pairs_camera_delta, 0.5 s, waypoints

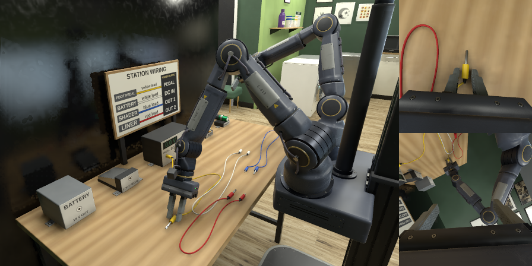R 196 -208 1070, -40 63 -67, 78 -14 -60, 110. L -81 267 808, -20 98 -3, -89 -17 42, 24. Base. Camera 1398, -1 -92 -39

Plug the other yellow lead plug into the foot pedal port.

R: position x=+0 y=+0 z=+0 rotation rx=+0.0 ry=+0.0 rz=+0.0 | L: position x=+1 y=-8 z=-1 rotation rx=-0.1 ry=-0.1 rz=-0.2 grip=-24 | base forward=+0 left=+0 turn_left=+0.0
